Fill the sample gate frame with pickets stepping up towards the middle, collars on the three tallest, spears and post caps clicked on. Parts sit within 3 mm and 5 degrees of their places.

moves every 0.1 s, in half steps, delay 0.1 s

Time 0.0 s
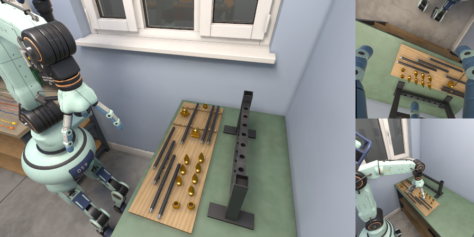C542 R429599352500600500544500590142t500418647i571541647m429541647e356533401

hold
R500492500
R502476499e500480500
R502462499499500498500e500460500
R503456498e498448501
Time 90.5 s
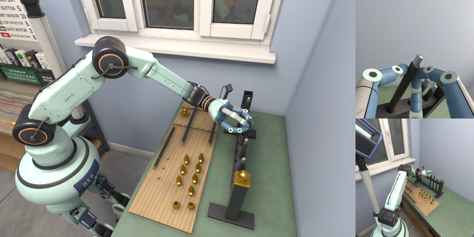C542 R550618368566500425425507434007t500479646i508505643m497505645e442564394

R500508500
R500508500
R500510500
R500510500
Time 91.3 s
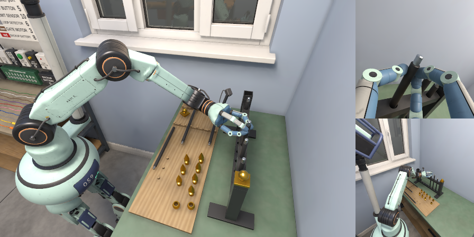C542 R550622368566500425425507434007t500479646i508505643m497505645e444567395

hold
R501502502t500511495i490494494m510491492
R504502502t500501500i499500500m501500500
Rt500498500i502501500m498501500
Rt500496500i503502500m496502500
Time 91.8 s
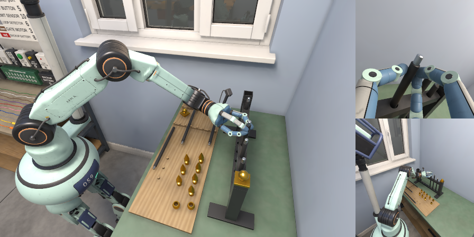C542 R550623368566500425425507434010t500478647i509506644m497506645e444567395

Rt500496499i503501499m496501499
Rt500497500
Rt500501500
Rt500504500m498499500
hold
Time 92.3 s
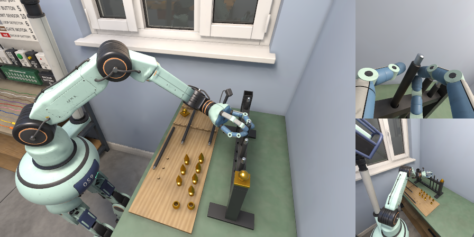C542 R550623368566500425425507434017t500474646i512507643m493508644e444567395

hold
R493496508
R484494521m499499501
R471490535
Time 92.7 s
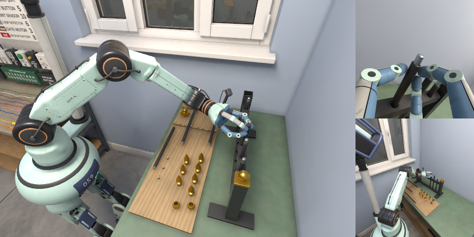C542 R550622369566500425425507434016t500478646i512507643m492508645e444567395

R460490548505500501500i502501501m496501501
R449500559521502504500i504502502m491504501
R440518569536506507500t500499500i505503503m490504501
R434540579553508512500i505503503
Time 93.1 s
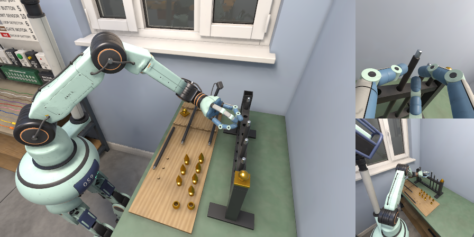C542 R541621379566506425425510434018t500478646i514508644m489509646e439561400

R433560584563508515500
R432568582568512514500i503502501m498500500
R432572582569516516500
R432576582569518516500m499500500
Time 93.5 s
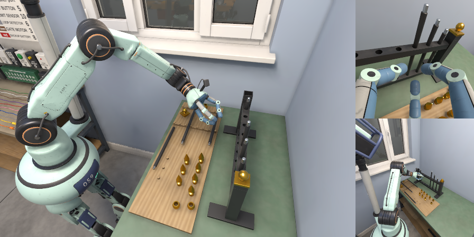C542 R527634397560543432420530448028t500477646i518511646m481511646e430553404

R433576584569522516500
R434574581567526517500
R433574584567528517500
R435576581564532516500
